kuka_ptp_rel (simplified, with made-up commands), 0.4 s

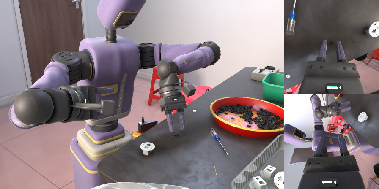R joints 87 44 -34 58 -43 112 5, 422 -181 917, -26 93 -25, 38 -14 -91, 34. L joints 115 39 -97 128 66 -78 -102, 405 50 770, 49 -13 -87, -26 -97 0, 24. Torso joints 132. Camera 908 -423 1152, -76 52 -38, 56 83 1

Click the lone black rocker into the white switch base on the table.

L: PTP_REL {A1 -1.75, A2 -0.32, A3 -1.20, A4 -0.35, A5 -2.59, A6 0.86, A7 0.57}
